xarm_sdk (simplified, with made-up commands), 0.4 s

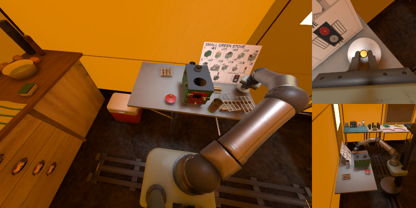R 679 -459 51, 41 -29 -87, -58 -81 0, 19. Base. Camera 3 159 667, 56 8 -82, 13 -99 0
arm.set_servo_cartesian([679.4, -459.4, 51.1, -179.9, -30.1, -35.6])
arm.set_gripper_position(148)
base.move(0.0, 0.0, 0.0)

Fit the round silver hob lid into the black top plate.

arm.set_servo_cartesian([658.2, -407.3, 105.7, -179.9, -30.1, -34.2])
arm.set_gripper_position(0)
base.move(0.0, 0.2, 0.0)
